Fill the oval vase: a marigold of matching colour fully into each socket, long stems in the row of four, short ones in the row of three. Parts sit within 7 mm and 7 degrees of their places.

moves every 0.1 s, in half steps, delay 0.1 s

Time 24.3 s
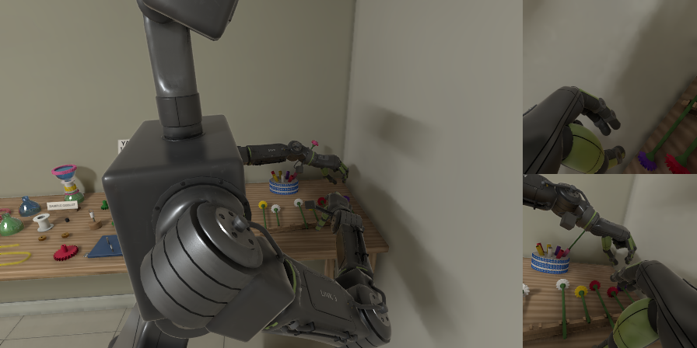C524 R546630459477577560540451577096t515488623i521606624m504606625r487607622l472604602e534605335 L576630513548587509414545523020t515471625i524436625m506435625r490460566l479461560e465589486

L529524472468486507500
L524522477471488508500
L517518481476488507500
L510512486483490504500
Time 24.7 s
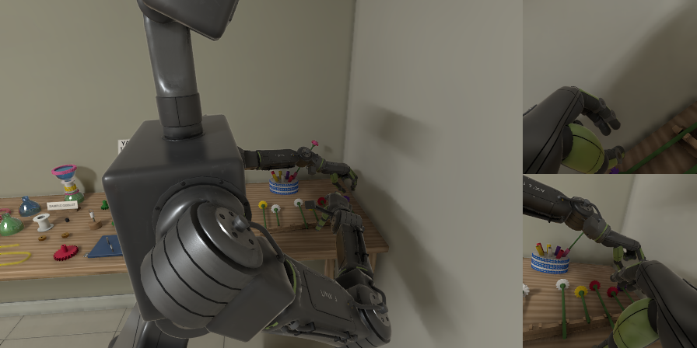C524 R546630459477577560540451577096t515488623i521606624m504606625r487607622l472604602e534605335 L582635507543590492410543504020t515471625i524436625m506435625r490460566l479461560e472592484

L504506493489494502500
L499502496496498501500
L499498498
L499496498
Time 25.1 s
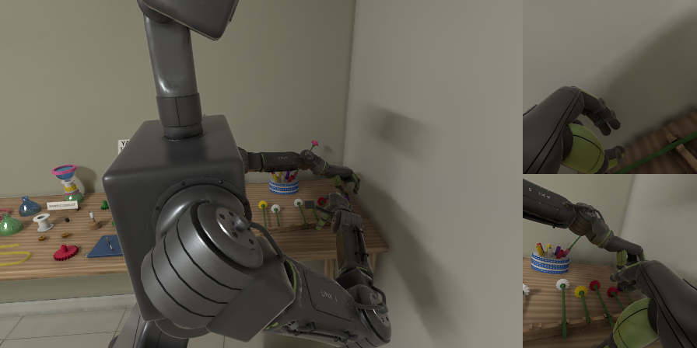C524 R546630459477577560540451577096t515488623i521606624m504606625r487607622l472604602e534605335 L583638506542590487409542497020t515471625i524436625m506435625r490460566l479461560e473592484

hold
L499498498t500499500m500501500
L497508495t500496499i499502499m500502499r500500499l500500499
L496522493t500498500i500501500m500501500r499500500l500500499
L494540492t500497500i500501500m500501500r500500499
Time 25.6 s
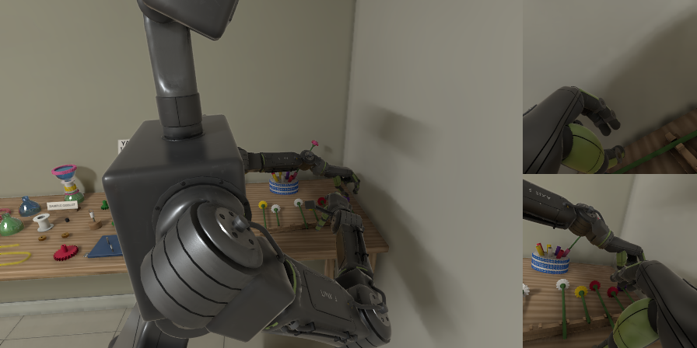C524 R546630459477577560540451577096t515488623i521606624m504606625r487607622l472604602e534605335 L583638506542590488409542497018t515470624i524436625m506436625r490460566l479461560e473593483

L494550490t500498500m500501500r500499498l500500498
L496550489t500501500m500501500r500500501l500500501
L500538490t500498500i500501500m500502500r499500500l501500500
L502524492500500500500t500501500i500500501m500499500r500500501l500500501
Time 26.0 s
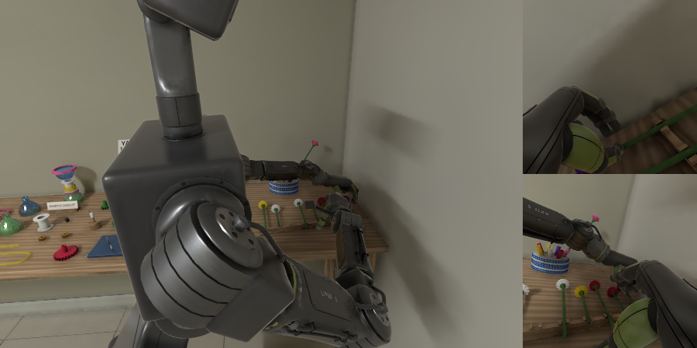C524 R546630459477577560540451577096t515488623i521606624m504606625r487607622l472604602e534605335 L583649504542590488409542497015t515468624i524437625m506438625r490460565l479461558e475598479

L503512495t500497500i500501500m500501500r500500499
L503504497t500496500i500505500m500505500r500500501l500500501
Li500506500m500505500
Lt500496500i500505500m500505500
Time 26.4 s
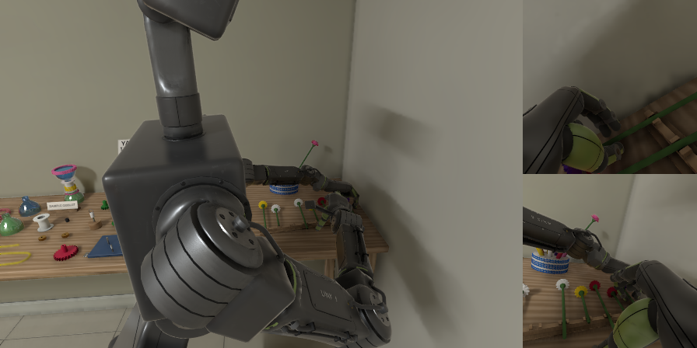C524 R546630459477577560540451577096t515488623i521606624m504606625r487607622l472604602e534605335 L584653504542590487409542497011t515466624i524439625m506439625r490460565l478461559e478600477

Lt500496500i500506500m500505500
Lt500496500i500506500m500505500
Lt500498499i499502499m500501499
L499496498t500496498r500500498l500500498
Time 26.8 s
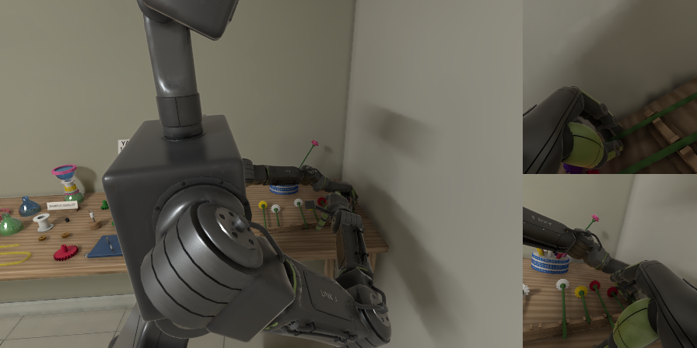C524 R546630459477577560540451577096t515488623i521606624m504606625r487607622l472604602e534605335 L584653504542590487409542497003t515463625i525445627m506445626r490460566l479461560e478600477

L496486499502502499500r500500497
L494472501504504499500l501500497
L488456505513506499500i500502499m500502499r500499498l501499498
L484442508521510499500
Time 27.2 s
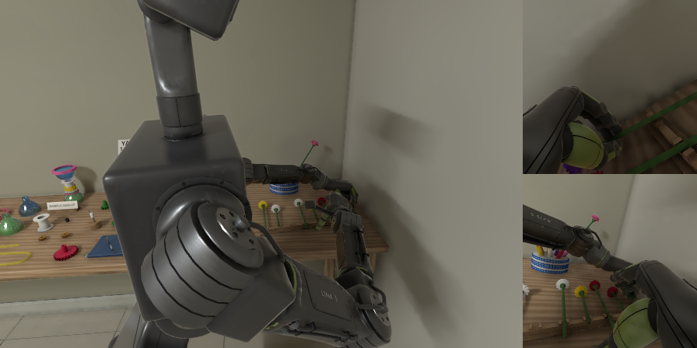C524 R546630459477577560540451577096t515488623i521606624m504606625r487607622l472604602e534605335 L583649504542590489409542500003t515462624i524444626m506444625r490460563l479461557e475597480

L476430515527512498500e464466530
L469424519531514499500e460460531
L459422525535516498500
L453422532535516498500
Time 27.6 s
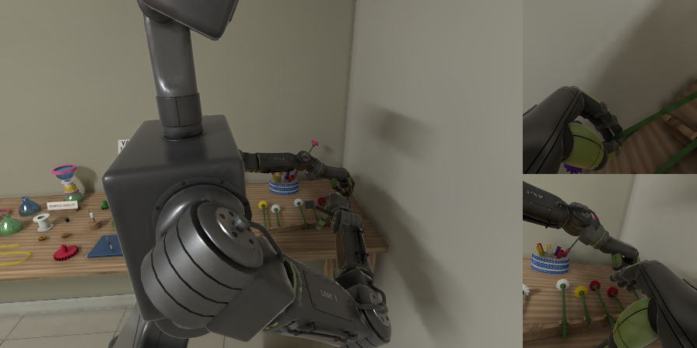C524 R546630459477577560540451577096t515488623i521606624m504606625r487607622l472604602e534605335 L578635509542591505410541518003t515463624i524444625m507444625r490459563l479460556e465588487

L448424539536514496500
L442426544536512496500
L440430545534510496500
L439432549534510496500e444452509
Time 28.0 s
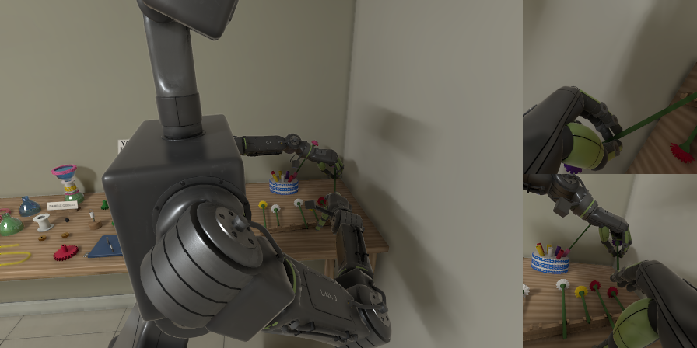C524 R546630459477577560540451577096t515488623i521606624m504606625r487607622l472604602e534605335 L566619519545586524414535537003t515463624i524444625m507444625r490459563l479460556e453574492

L441438550534508496500e450468502
L441446550533506498500e454496493
L438450555536506496500e456520485
L434456560536504496500
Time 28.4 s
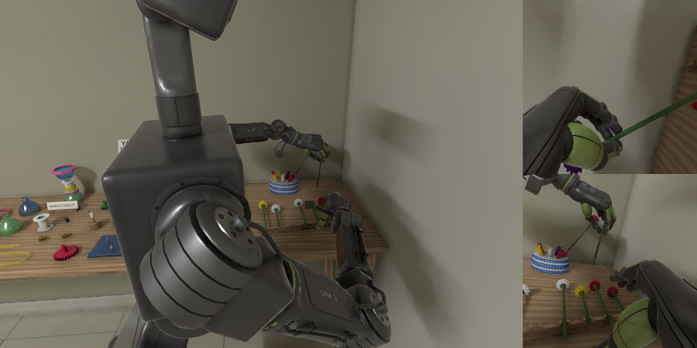C524 R546630459477577560540451577096t515488623i521606624m504606625r487607622l472604602e534605335 L555608529549577540417528548003t515463624i524444625m507444625r490459563l479460556e444571492

L436462561538502497500
L440468560538502495500
L447478557538500497500
L454488555538498497500
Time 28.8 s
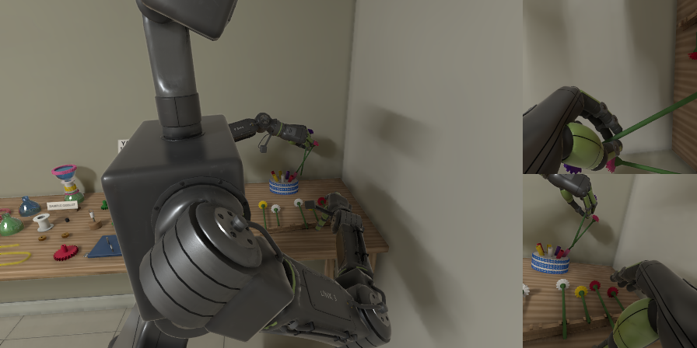C524 R546630459477577560540451577096t515488623i521606624m504606625r487607622l472604602e534605335 L542600542552562558419515557003t515463624i524444625m507444625r490459563l479460556e437577487

L461498550538498497500
L468506546538496497500
L476514540533494498500t501497500r500500499
L486520532529496501500
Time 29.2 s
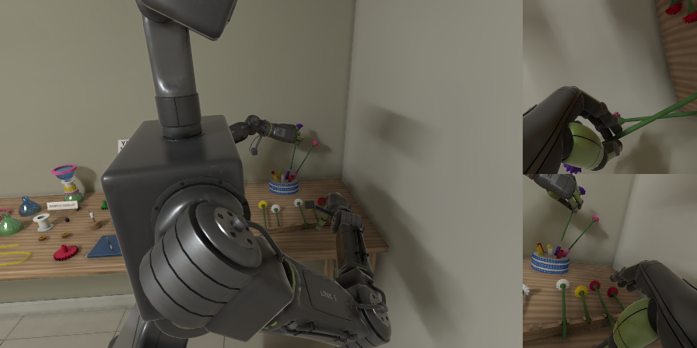C524 R546630459477577560540451577096t515488623i521606624m504606625r487607622l472604602e534605335 L533599554552543574418501557003t515463624i524444625m507444625r490459563l479460556e435584484

L492518523520498501500
L497512514511498498500
L499506504504498499500
hold
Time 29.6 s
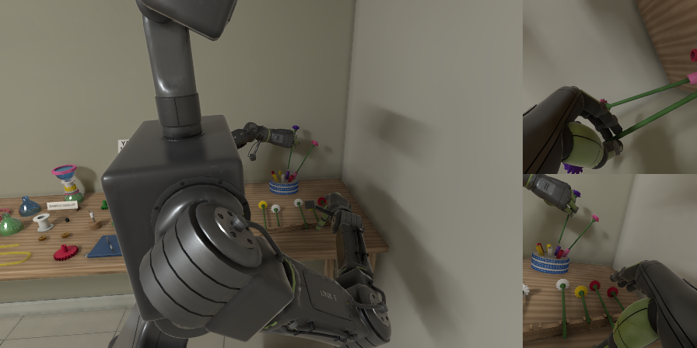C524 R546630459477577560540451577096t515488623i521606624m504606625r487607622l472604602e534605335 L531603561550530581417492555004t515463625i524444625m507444625r490459562l479460556e436588482

hold
L497500497502500499500
L499504498505500497500
L499506496
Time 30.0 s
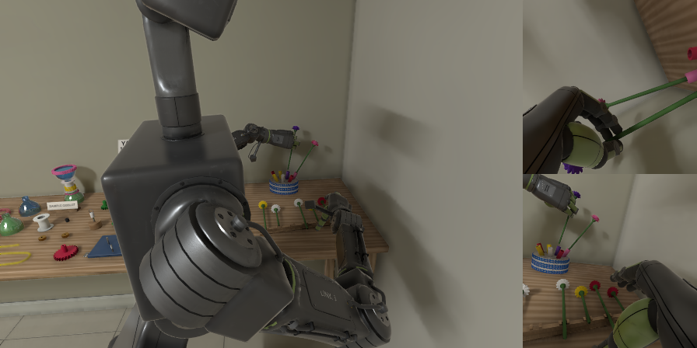C524 R546630459477577560540451577096t515488623i521606624m504606625r487607622l472604602e534605335 L531603561550529581417491555004t515463625i524444625m507444625r490459562l479460556e436589482

L499504496
L497506495
L495508497
L495506497
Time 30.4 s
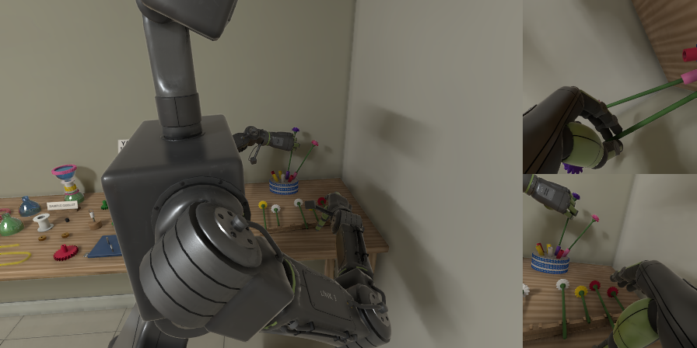C524 R546630459477577560540451577096t515488623i521606624m504606625r487607622l472604602e534605335 L531605561550528582417491554004t515463625i524444625m507444625r490459562l479460556e437591481

L497504497
hold
hold
hold
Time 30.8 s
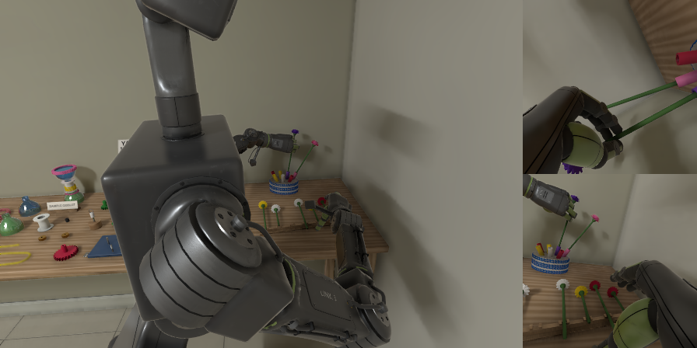C524 R546630459477577560540451577096t515488623i521606624m504606625r487607622l472604602e534605335 L531607561550528582417491554004t515463625i524444625m507444625r490459562l479460556e437592480

L497504495t501497499i500501500m500501500
L495512495
L495520495
L495522495t500498499r500500501
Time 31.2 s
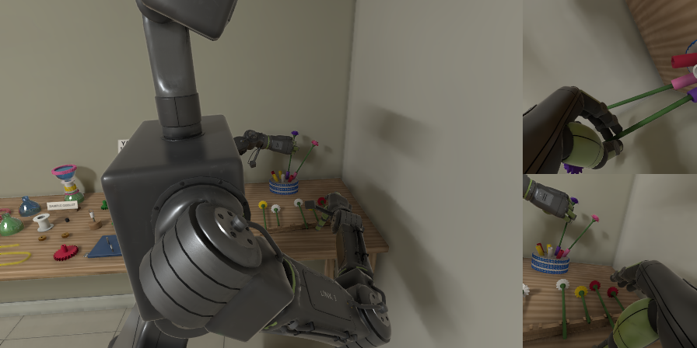C524 R546630459477577560540451577096t515488623i521606624m504606625r487607622l472604602e534605335 L531609560550528582417491554004t516463625i524444626m507444625r490459562l479460556e437593480

L495518495
L495512497
L497506497t500499500i500501500m500501500
L497502497t500501500i500499500m500499500r500500499
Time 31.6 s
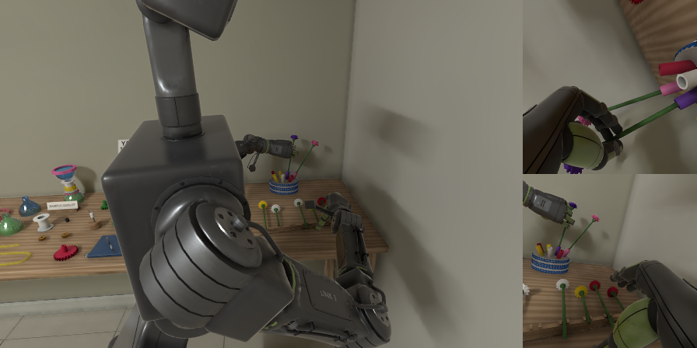C524 R546630459477577560540451577096t515488623i521606624m504606625r487607622l472604602e534605335 L530613560550528582417491554004t515463624i524444626m507444625r490459563l479460556e437595478

Lt500503500i500496500m500496500
Lt500505500i500494500m500494500
Lt500507500i500493500m500493500r500500502l500500501
Ll500500502
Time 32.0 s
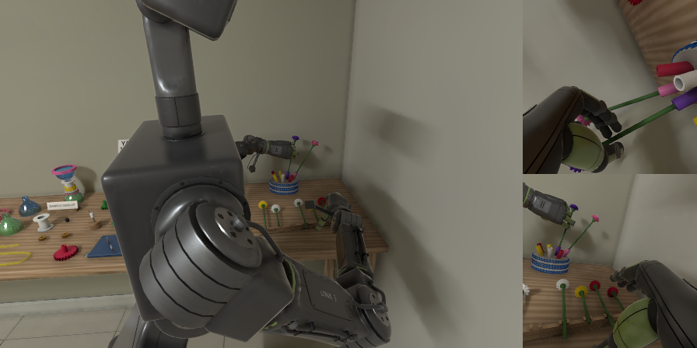C524 R546630459477577560540451577096t515488623i521606624m504606625r487607622l472604602e534605335 L530614560550528582417491554013t515467624i524439626m507439625r490459562l479460556e437596478

Ll500501502
L498496493t500501500r500500502
L493494486l500500501
L488494474498500500500l500500501
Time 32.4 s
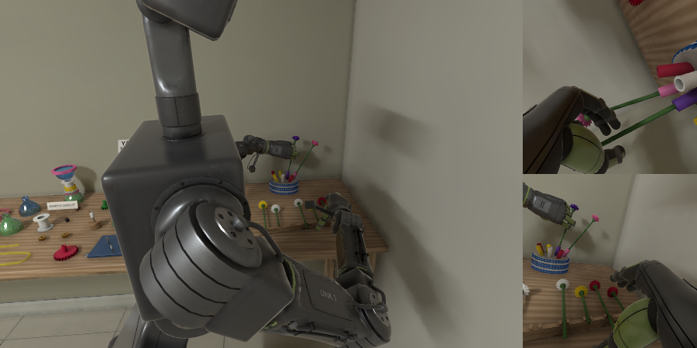C524 R546630459477577560540451577096t515488623i521606624m504606625r487607622l472604602e534605335 L530614559550528582417491554020t515471624i524436626m507436625r490459565l479461558e437596478

L485492459492498500500i499500500
L484490447484496500500
L490492440473496500500
L496494439467496498500
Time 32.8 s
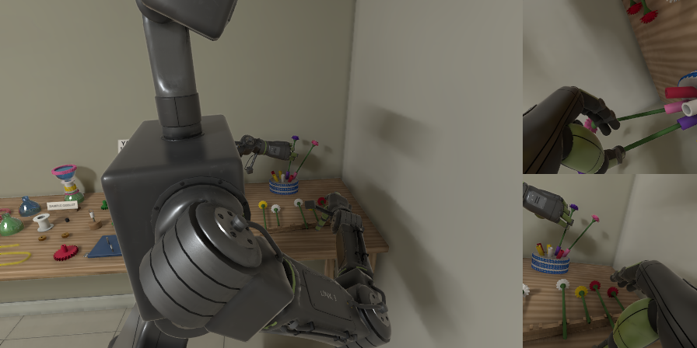C524 R546630459477577560540451577096t515488623i521606624m504606625r487607622l472604602e534605335 L527613550549535580416496553020t515471624i523436626m507436625r490459566l478461559e430594476

L506498440464494497500
L513502444463492499500
L521506445463492499500
L528508445461494499500e507482514
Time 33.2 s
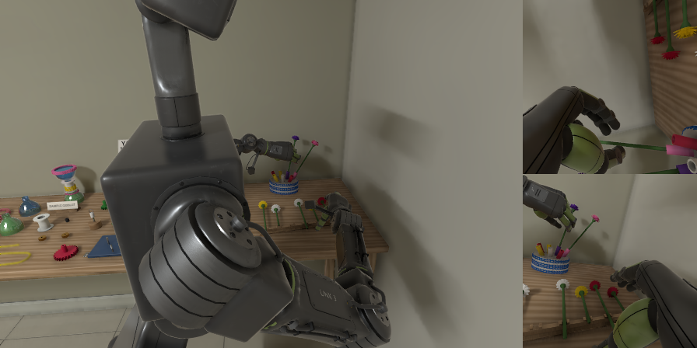C524 R546630459477577560540451577096t515488623i521606624m504606625r487607622l472604602e534605335 L529614538546555570413511548020t515471624i523436626m507436625r490459566l478461559e424586477

L531510446461494499500e515488514
L535512449463494499500
L539516450463494499500
L540520452461494499500
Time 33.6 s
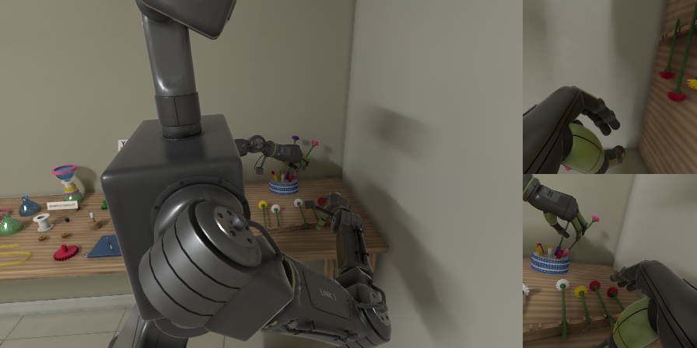C524 R546630459477577560540451577096t515488623i521606624m504606625r487607622l472604602e534605335 L538619525544574552411526538020t515471624i523436626m507436625r490459566l478461559e427582481

L540520454461492499500
L539522456463492499500
L541522458463494499500
L540524462461494499500
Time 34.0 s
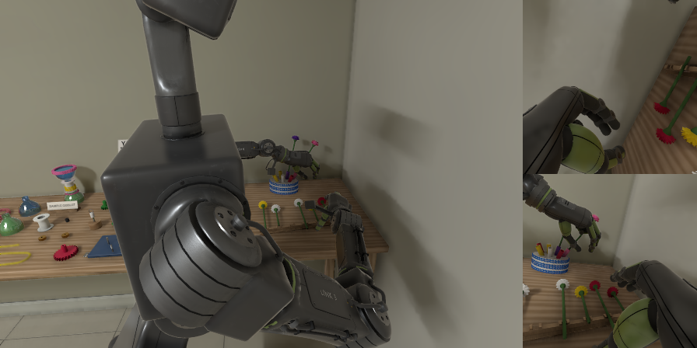C524 R546630459477577560540451577096t515488623i521606624m504606625r487607622l472604602e534605335 L547625516542585531410535525020t515471624i523436626m507436625r490459566l478461559e435581485

L537526466461494499500
L535526467463494499500
L530526470463494499500
L525526473463494499500
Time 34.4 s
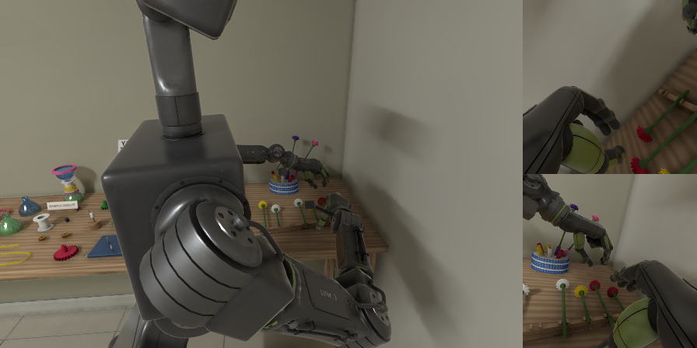C524 R546630459477577560540451577096t515488623i521606624m504606625r487607622l472604602e534605335 L555632509542591508409541509020t515471624i523436626m507436625r490459566l478461559e443585486

L520524478467494500500
L514520483471494499500
L507514487480496499500
L502508490488498499500
